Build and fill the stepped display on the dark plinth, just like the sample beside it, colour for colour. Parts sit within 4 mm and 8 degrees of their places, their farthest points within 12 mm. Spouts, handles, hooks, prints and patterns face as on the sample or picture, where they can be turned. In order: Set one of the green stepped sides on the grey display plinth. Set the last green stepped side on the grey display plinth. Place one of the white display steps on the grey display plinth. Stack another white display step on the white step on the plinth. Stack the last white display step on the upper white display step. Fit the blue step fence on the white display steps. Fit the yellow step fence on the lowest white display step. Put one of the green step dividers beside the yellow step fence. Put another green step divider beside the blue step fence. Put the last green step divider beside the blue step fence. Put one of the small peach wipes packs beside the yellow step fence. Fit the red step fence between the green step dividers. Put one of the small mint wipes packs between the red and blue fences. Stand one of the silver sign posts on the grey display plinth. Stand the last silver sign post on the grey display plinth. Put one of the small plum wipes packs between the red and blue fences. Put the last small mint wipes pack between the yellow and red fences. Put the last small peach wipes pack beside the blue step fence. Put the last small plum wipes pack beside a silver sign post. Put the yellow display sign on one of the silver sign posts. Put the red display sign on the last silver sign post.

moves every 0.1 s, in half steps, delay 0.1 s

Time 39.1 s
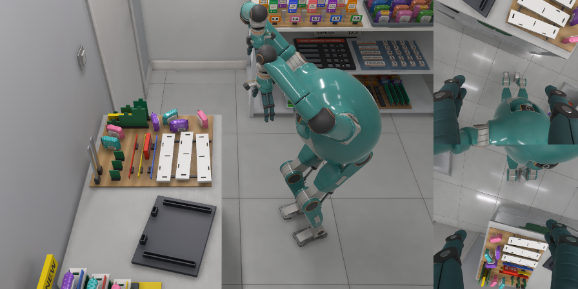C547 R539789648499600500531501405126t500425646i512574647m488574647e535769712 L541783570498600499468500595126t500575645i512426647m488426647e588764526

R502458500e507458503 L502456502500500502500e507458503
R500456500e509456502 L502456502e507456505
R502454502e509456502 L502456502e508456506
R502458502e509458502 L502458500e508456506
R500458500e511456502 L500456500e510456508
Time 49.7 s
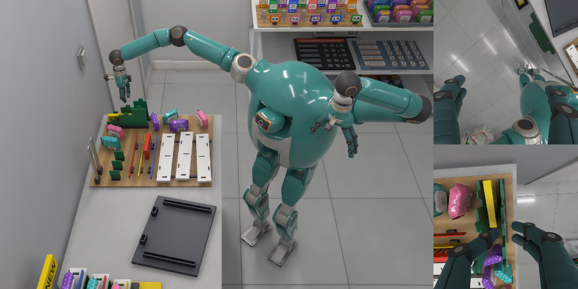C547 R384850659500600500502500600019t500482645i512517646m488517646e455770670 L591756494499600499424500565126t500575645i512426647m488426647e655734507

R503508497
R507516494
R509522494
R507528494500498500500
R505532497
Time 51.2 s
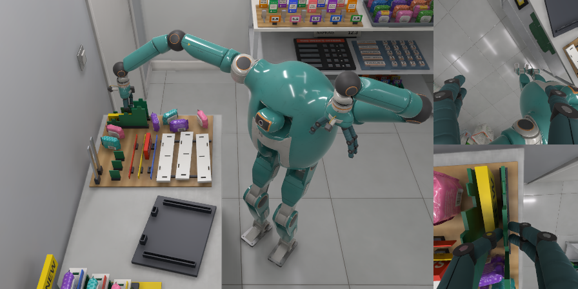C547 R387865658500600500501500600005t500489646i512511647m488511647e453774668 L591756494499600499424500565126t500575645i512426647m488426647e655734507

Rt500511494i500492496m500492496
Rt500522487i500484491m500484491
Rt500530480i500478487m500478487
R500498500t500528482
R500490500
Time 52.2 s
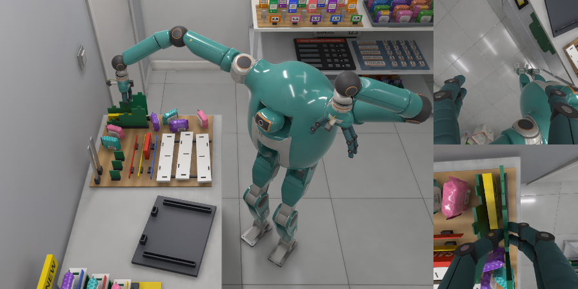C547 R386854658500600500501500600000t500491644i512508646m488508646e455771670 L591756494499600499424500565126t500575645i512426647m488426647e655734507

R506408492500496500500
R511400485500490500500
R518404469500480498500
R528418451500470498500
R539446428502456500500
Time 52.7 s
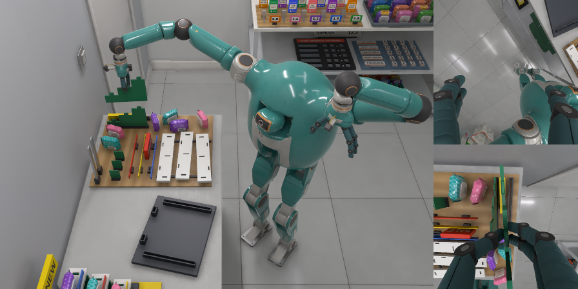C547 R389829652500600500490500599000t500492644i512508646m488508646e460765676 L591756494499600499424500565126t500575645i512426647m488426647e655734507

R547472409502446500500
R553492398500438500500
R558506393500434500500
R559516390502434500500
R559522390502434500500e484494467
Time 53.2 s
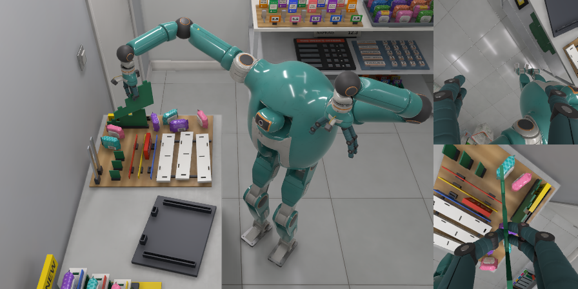C547 R404824626499600501439499579000t500492644i512508646m488508646e460764676 L591756494499600499424500565126t500575645i512426647m488426647e655734507

R558524391500434500500e483490461
R558522391498434500500
R558526391500436500500
R558526391500436500500
R558526391500434500500
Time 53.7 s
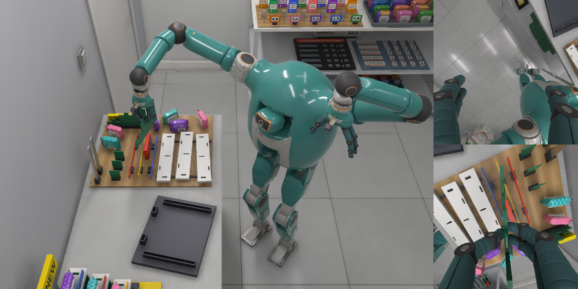C547 R420831595498600501404498527000t500492644i512508646m488508646e454762663 L591756494499600499424500565126t500575645i512426647m488426647e655734507

R558526393500434502500e478496421
R558524391498434502500
R558522391498436500500
R560526392500436500500
R558526393500434500500
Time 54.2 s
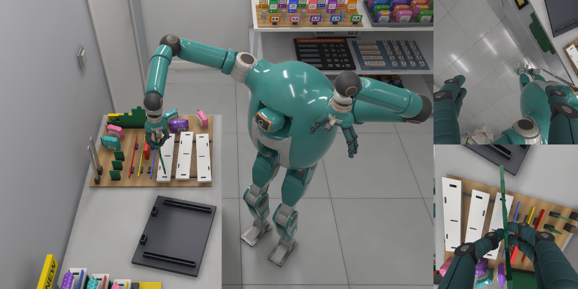C547 R436838565497600499406497465000t500492644i512508646m488508646e448763641 L591756494499600499424500565126t500575645i512426647m488426647e655734507

R558526393498434500500e502514399
R558524391498436502500e510514397
R558522391498434502500e516520396
R558526395498436500500e520528399
R552526404498442500500e525528410
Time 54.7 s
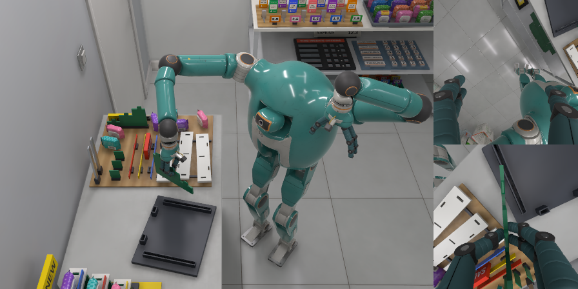C547 R452846535498600497446497416000t500492644i512508646m488508646e449768612 L591756494499600499424500565126t500575645i512426647m488426647e655734507

R544524421498452500500e528526424
R529520448498468500500
R514514472498482500500
R506510488500492500500
Rt500526484i500478488m500477488
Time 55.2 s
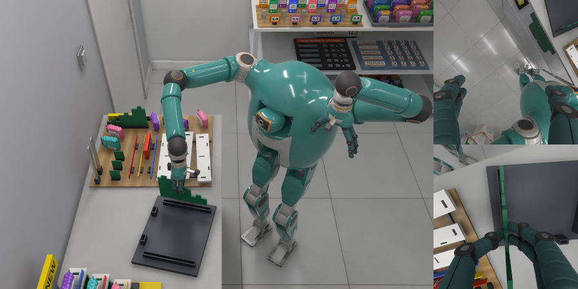C547 R461851519499600496476496403000t500492644i512508646m488508646e455774594 L591756494499600499424500565126t500575645i512426647m488426647e655734507

hold
hold
hold
R505500503498500500500
R511502502
R513504501
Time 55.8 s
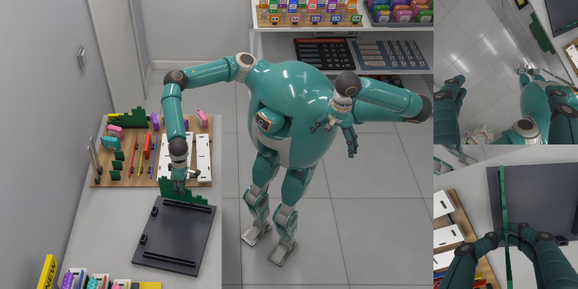C547 R462852520499600495476495403000t500491644i512508646m488508646e455774594 L591756494499600499424500565126t500575645i512426647m488426647e655734507

R511508502500498502500
R507512503
R502512502
R500512500
R500512500
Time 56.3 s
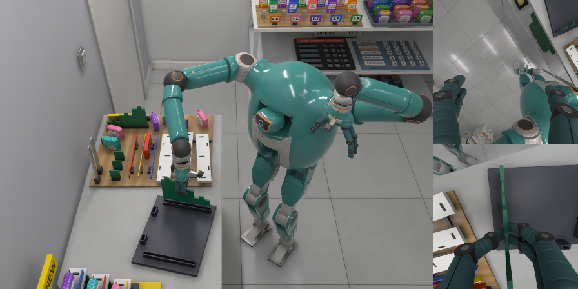C547 R464854520498600495477495403000t500491644i512508646m488508646e455775594 L591756494499600499424500565126t500575645i512426647m488426647e655734507

R500512500
R500512500
R498512500
R498512500
R500514500
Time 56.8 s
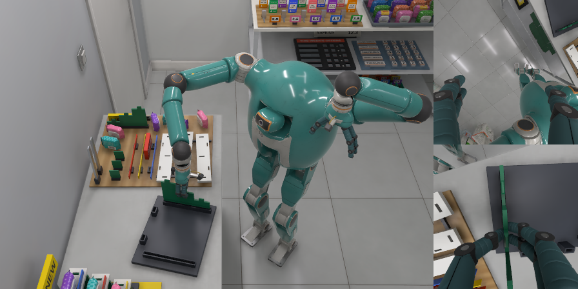C547 R463858520498600495477495403000t500491644i512508646m488508646e455777594 L591756494499600499424500565126t500575645i512426647m488426647e655734507

R502518500
R500520500
R498524500
R497530503
R495534503
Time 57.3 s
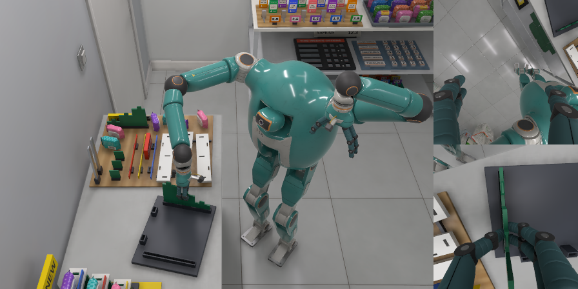C547 R464862519498600495477495403000t500492644i512508646m488508646e456780593 L591756494499600499424500565126t500575645i512426647m488426647e655734507

R500526500
R498522502
R498524502
R498522502t500527484i500478489m500478489
R499512504
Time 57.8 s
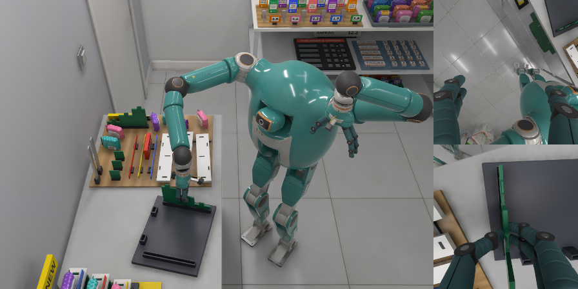C547 R464864519498600494477494403000t500492644i512508645m488509646e456782592 L591756494499600499424500565126t500575645i512426647m488426647e655734507

R501502504e498492500
R500500502
hold
hold
R500502502
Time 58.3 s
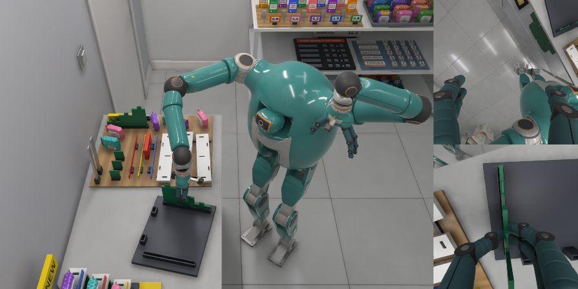C547 R464864519498600495477495403000t500492644i512509646m488509646e455781592 L591756494499600499424500565126t500575645i512426647m488426647e655734507

Rt500521488i500483492m500483492
Rt500507497i500494498m500494498
Rt500499500i500501500m500501500
Rt500498500i500502500m500502500
Rt500497500i500503500m500503500
hold
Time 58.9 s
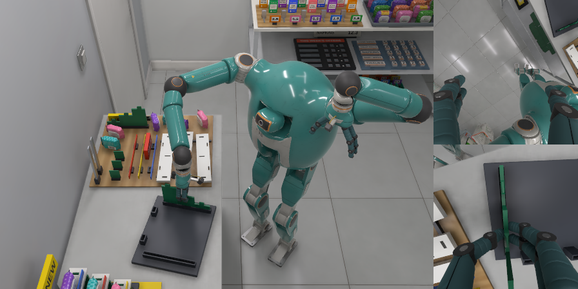C547 R464864520498600495477495403005t500489644i512511646m488511647e455780592 L591756494499600499424500565126t500575645i512426647m488426647e655734507

hold
Rt500499500i500501500m500501500
Rt500498500i500501500m500501500
R500490500t500498501i500501500m500501500
R500478500t500498501i500501500m500501500
R500458500
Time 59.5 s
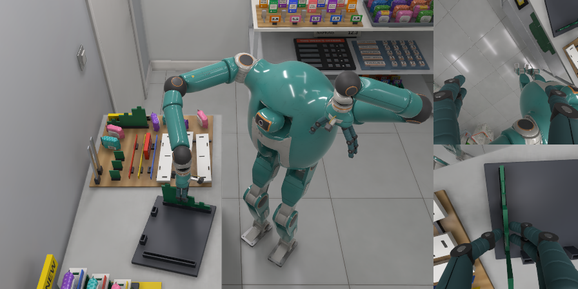C547 R464863520498600495477495403011t500486645i512513646m488513647e455780592 L591756494499600499424500565126t500575645i512426647m488426647e655734507

R500440500t500496500i500504500m500504500
R499428504500502500500
R496426509500506498500e498456519
R484432528500518498500m500501500
R470444550498534500500
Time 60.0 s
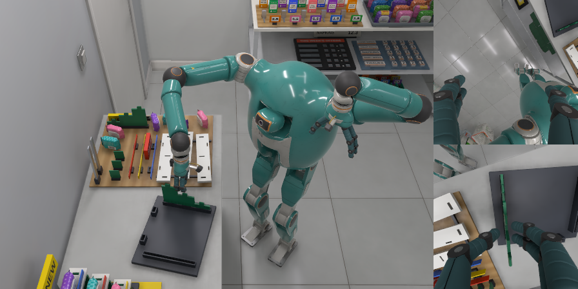C547 R463845521498600495474494404018t500482645i512517646m488517647e455771596 L591756494499600499424500565126t500575645i512426647m488426647e655734507

R453464574498550500500
R441484593498562500500
R435498603498570502500e479482599
R435504605498572502500e487484597
R435504605498572502500e493490596
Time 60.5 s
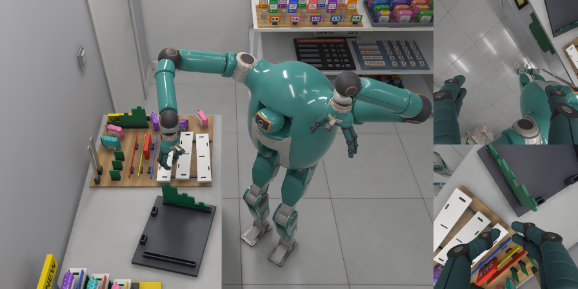C547 R448838545493600495427492432019t500482645i512517646m488517647e449764618 L591756494499600499424500565126t500575645i512426647m488426647e655734507

R433506605498572502500e496498593
R433508605498572502500e501498588
R433508605499572504500e507500585
R433502605501572504500e511500575
R433504605501574504500e513502569
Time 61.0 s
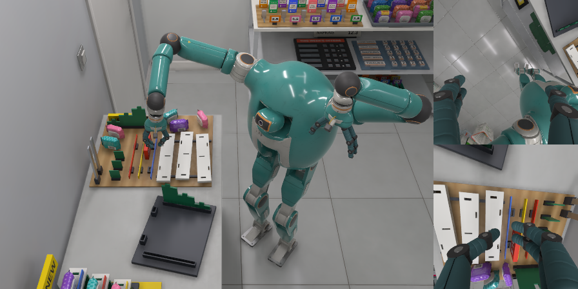C547 R430840574488599499401488494019t500482645i512517646m488517647e449763644 L591756494499600499424500565126t500575645i512426647m488426647e655734507

R435508605501574504500e514506562
R433506605501572504500e514506554
R433504605503572503500e514502544
R433506603503572503500
R434504601503572503500
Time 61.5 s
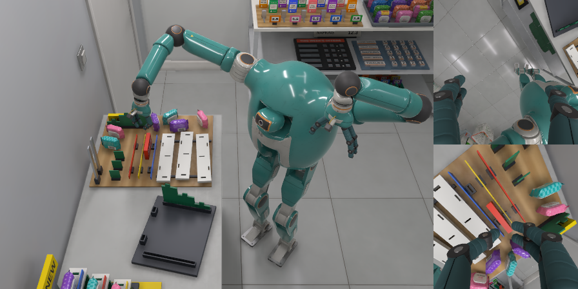C547 R411841604488599509421484559019t500482645i512517646m488517647e453764660 L591756494499600500424500565126t500575645i512426647m488426647e655734507

R435506605502572502500
R433506605502570502500
R433508603504570501500
R440516591504564501500
R450526577504554501500
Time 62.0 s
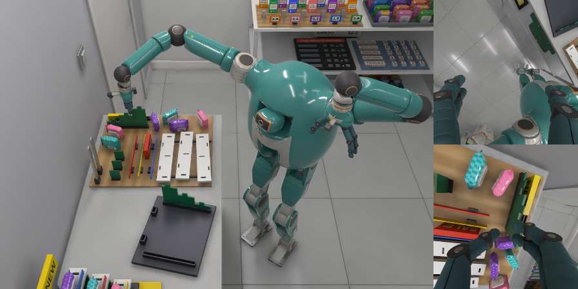C547 R393843633496598518477481595019t500482645i512517646m488517647e454766665 L591756494499600499424500565126t500575645i512426647m488426647e655734507

R463536553502538502500
R478544530502522502500e489514478
R491536514
R497522503
R500514500
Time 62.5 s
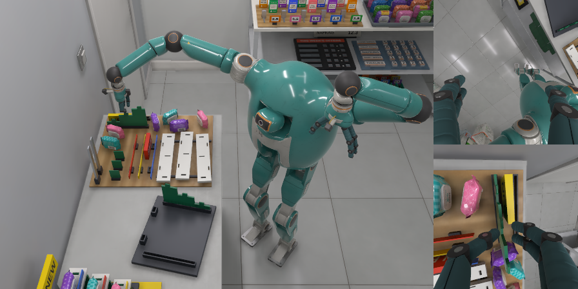C547 R386852643501598521502479598019t500482645i512517646m488517647e451771660 L591756494499600499424500565126t500575645i512426647m488426647e655734507

hold
hold
hold
R500506500
R500514498
R500526498
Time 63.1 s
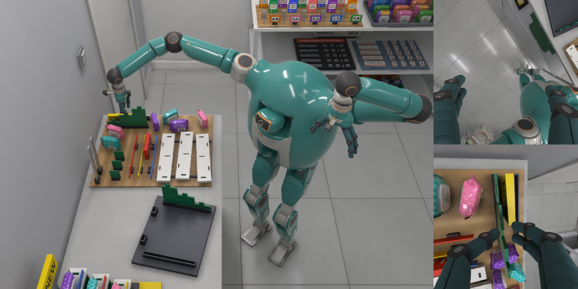C547 R386854643500598521501479598019t500482645i512517646m488517647e450771660 L591756494499600499424500565126t500575645i512426647m488426647e655734507

R500536500
R500542500
R500540500
R500530500
R500518500t500504500i500496500m500496500
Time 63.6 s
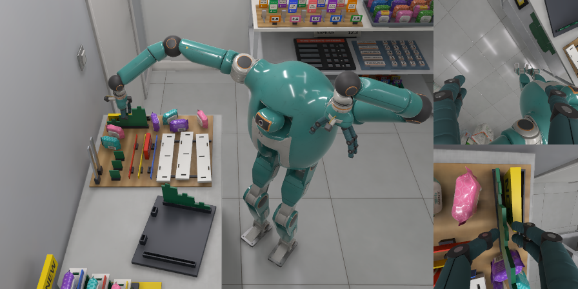C547 R386864643501598521501479598019t500482645i512517646m488517647e449775657 L591756494499600499424500565126t500575645i512426647m488426647e655734507

R500508498m500495500
Rt500504500i500495500m500495500
R500500500t500504500i500495500m500495500
Rt500504500i500495500m500495500
Rt500504500i500495500m500495500
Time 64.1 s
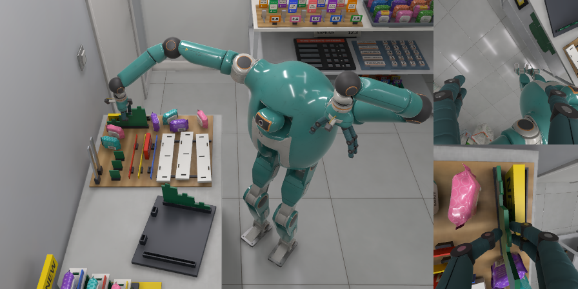C547 R386866643500598521501479598009t500486645i512512647m488512647e448776657 L591756494499600499424500565126t500575645i512426647m488426647e655734507

Rt500505500i500495500m500494500
Rt500501500i500499500m500499500
Rt500511494i500491496m500491495
Rt500522487i500483491m500482490
R500500500t500529481i500477487m500476486
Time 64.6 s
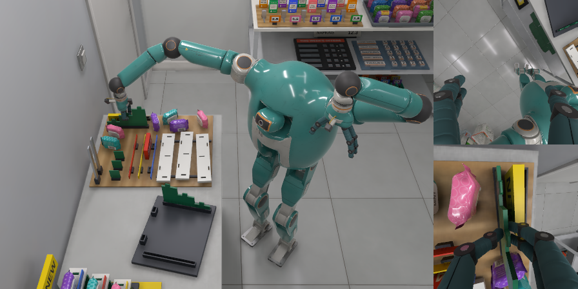C547 R386866643500598521501479598002t500490645i512508647m488508647e448776657 L591756494499600499424500565126t500575645i512426647m488426647e655734507

R500490500m500477487
R500476500t500527483
R500458500
R502442500
R504430499500498500500
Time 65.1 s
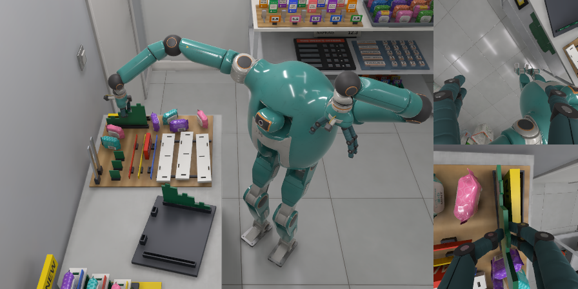C547 R386859643500598521501479598000t500491644i512508646m488508646e449774658 L591756494499600499424500565126t500575645i512426647m488426647e655734507

R506428492500494500500
R515440476500480500500
R529458457500462500500
R542476433502444500500e511478514
R551488415502430500500e508482506
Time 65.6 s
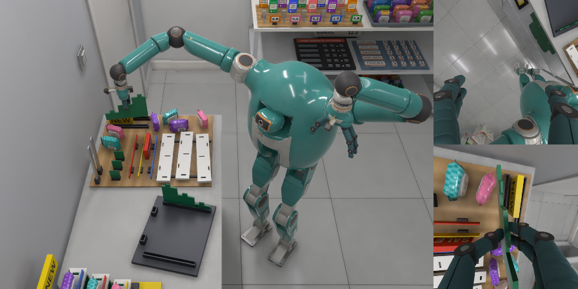C547 R391844636495598520480479596000t500491644i512508646m488508646e453768664 L591756494499600499424500565126t500575645i512426647m488426647e655734507

R557494407500422500500e505488505
R559498407500420500500
R559498405500420500500
R559500405500422498500
R559498405500422498500
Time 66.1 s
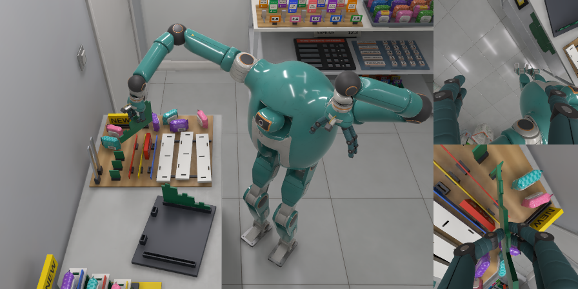C547 R407843610483598512420479556000t500491644i512508646m488508646e454765664 L591756494499600499424500565126t500575645i512426647m488426647e655734507

R557496407500422500500
R552496412500426500500e491492467
R547498424500436500500e491494467
R533498445500454500500e492498475
R521502467500470498500e497496484
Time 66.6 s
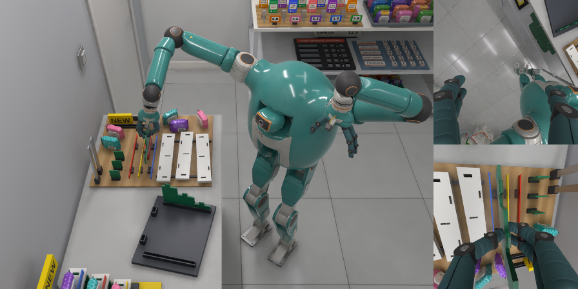C547 R421842586479598499402479494000t500491644i512508646m488508646e452763657 L591756494499600499424500565126t500575645i512426647m488426647e655734507

R509498484498486498500e499498496
Re500500498
hold
hold
R500500500500500500500
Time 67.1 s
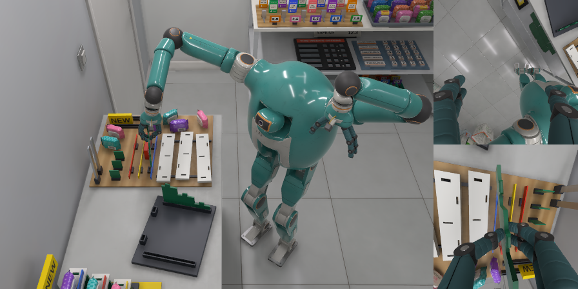C547 R423842583480598496403479485000t500491644i512508646m488508646e451763655 L591756494499600499424500565126t500575645i512426647m488426647e655734507

hold
B500501499
B502504497
B505508493
B507512490
B510516487
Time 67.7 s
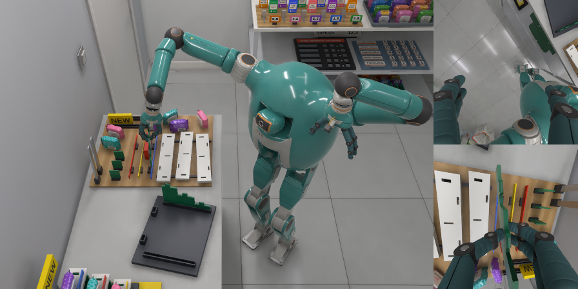C547 R423842583480598496403479486000t500491644i512508646m488508646e452763654 L590755492499600499425500566126t500575645i512426647m488426647e654734504

B512519483
B514523480
B516526477
R502498498 B518528475
B520531473
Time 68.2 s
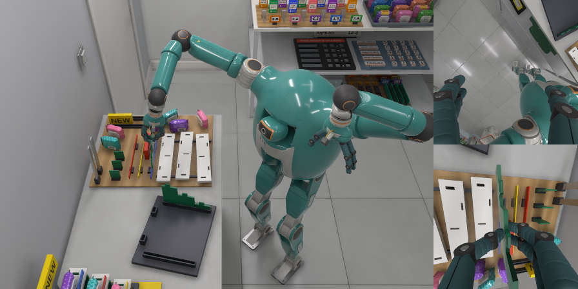C547 R427842580480598498402479493000t500491644i512508646m488508646e460763650 L586756477499600499430500572126t500575645i512426647m488426647e652734486

B521533472
B522534470
B522535469
B523537468
B523537468
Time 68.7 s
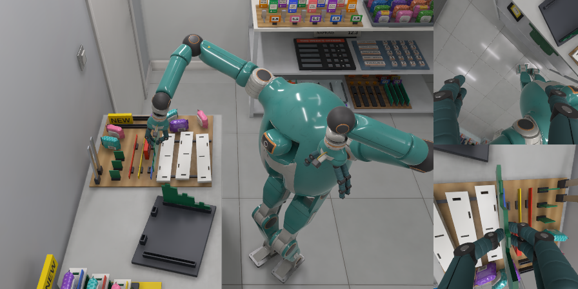C547 R431842575479598500402479504000t500491644i512508646m488508646e472763641 L578756455499600500439500579126t500575645i512426647m488426647e644734458

B523537468
B523536468
B523535469
B521533470
B520532472
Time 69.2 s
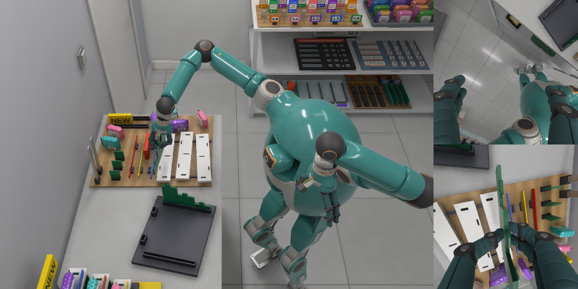C547 R436842570480598503403479516000t500491644i512508646m488508646e485763630 L567756432499600500449500586126t500575645i512426647m488426647e633734427

Rt500526484i500477487m500476487 B519530474
B517527477
B515524479
B513521482
B511518484
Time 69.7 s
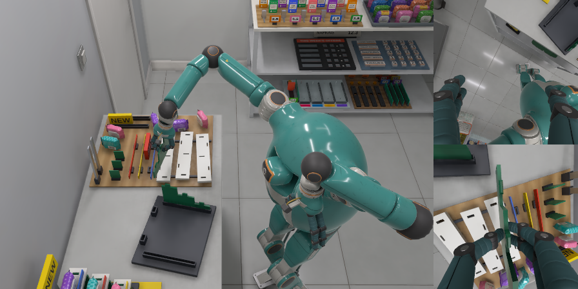C547 R439842566480598505405479525000t500491644i512508646m488508646e493763621 L556756416499600500457500590126t500575645i512426647m488426647e621734404

B508514488
B506510491
B504506495
hold
hold
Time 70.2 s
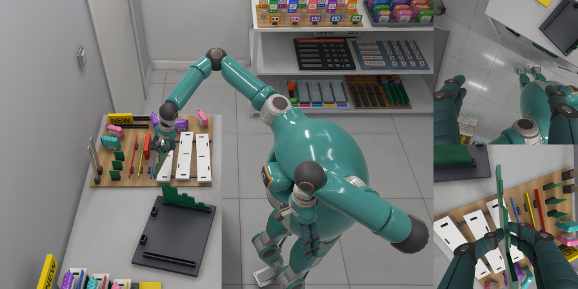C547 R440842564480598506406479529000t500491644i512508646m488508646e497763616 L552756410499600500460500592126t500575645i512426647m488426647e615734394

hold
hold
hold
hold
hold
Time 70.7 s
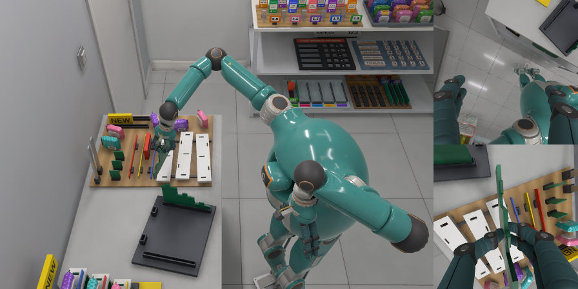C547 R440842564480598506406479528000t500491644i512508646m488508646e497763616 L552756411499600500460500592126t500575645i512426647m488426647e615734394

hold
R501486496500498500500
R502468489500496500500
R503444477500490500500
R504428464500482498500
R507428441500474498500
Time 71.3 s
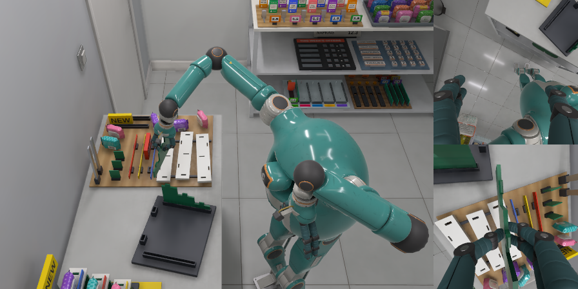C547 R440835562480598505405479525000t500491644i512508646m488508646e497762616 L552756411499600500460500592126t500575645i512426647m488426647e615734394

R509440420500466498500
R509462402502456498500e467480446
R510482389502450498500e461486435
R511494383500448498500e460492429
R510500381500446498500e460498423
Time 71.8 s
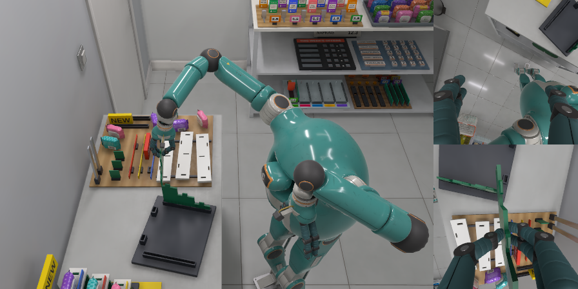C547 R442822538482598498402481490000t500491644i512508646m488508646e490757604 L552756411499600500460500592126t500575645i512426647m488426647e615734394

R511504383500446500500e463502418
R511512385500448498500e467508415
R510524387502450498500e468516413
R509538392502452500500e470524410
R509548393500452500500e476532411
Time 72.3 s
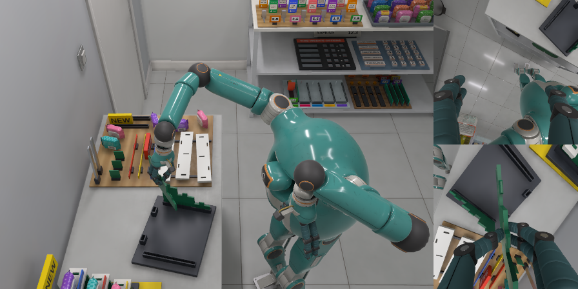C547 R445825506487599490419484443000t500491644i512508646m488508646e480758581 L552756411499600500460500592126t500575645i512426647m488426647e615734394

R509552393500452500500e482538410
R509554395500454500500e489542404
R510560397502454498500e494550401
R508554400500456500500e502550401
R508558408500458500500e510552406
